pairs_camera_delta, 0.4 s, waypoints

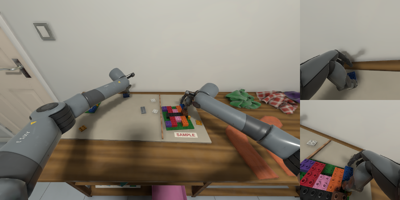R 226 38 708, -28 75 61, 13 -60 79, 34, tips 17 12 123, 27 80 125, 6 44 74, -13 40 66. L -176 -70 816, 25 69 68, 48 53 -70, 27, tips 17 -17 124, 26 -76 125, 6 -44 75, -13 -40 66. Base. Head 3 38. Camera 505, 0 -79 -61

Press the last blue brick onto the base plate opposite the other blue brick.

R: position x=+0 y=+0 z=+0 grip=-1 thumb thumb_x=+0 thumb_y=+0 thumb_z=+0 index index_x=+0 index_y=+1 index_z=+0 middle middle_x=+0 middle_y=+0 middle_z=+1 ring ring_x=+0 ring_y=+0 ring_z=+0 | L: position x=+0 y=+17 z=+14 rotation rx=+0.2 ry=-0.2 rz=-0.2 grip=-6 thumb thumb_x=+0 thumb_y=-5 thumb_z=+0 index index_x=-1 index_y=+5 index_z=+0 middle middle_x=+0 middle_y=+0 middle_z=-1 ring ring_x=+0 ring_y=-1 ring_z=-1 | base forward=+0 left=+0 turn_left=+0.0
